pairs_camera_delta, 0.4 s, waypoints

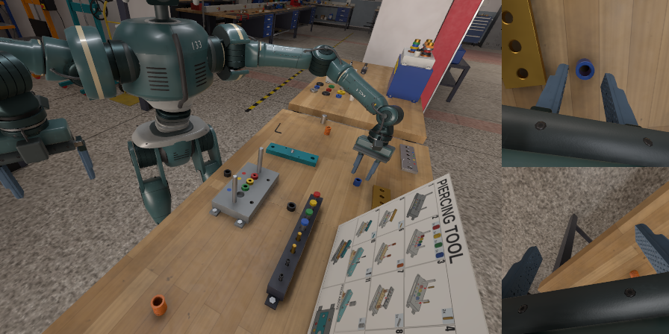R -393 29 488, -7 79 61, 84 -28 47, 110. L 382 22 834, -20 86 47, -73 -45 51, 40. Base. Camera 549, 6 -79 -61

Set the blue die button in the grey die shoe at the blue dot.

R: position x=+0 y=+0 z=+0 | L: position x=-3 y=+18 z=+11 rotation rx=+0.0 ry=+0.1 rz=+0.2 | base forward=+0 left=+0 turn_left=+0.0
